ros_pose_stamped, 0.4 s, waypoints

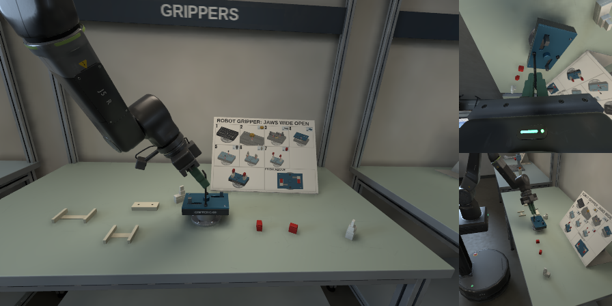R 510 -210 139, 22 -53 -82, 93 38 0, 5. Base. Camera -1 -278 396, 95 0 -32, 1 -100 4
pose: {position: {x: 0.5097, y: -0.2097, z: 0.1391}, orientation: {x: 0.532, y: 0.793, z: -0.166, w: 0.248}}
gripper: {position: 0.0049}
base: {forward: 0.0000, left: 0.0000, turn_left: 0.000}

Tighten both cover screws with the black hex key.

pose: {position: {x: 0.5104, y: -0.2101, z: 0.1362}, orientation: {x: 0.558, y: 0.776, z: -0.173, w: 0.239}}
gripper: {position: 0.0000}
base: {forward: -0.0002, left: 0.0002, turn_left: 0.000}
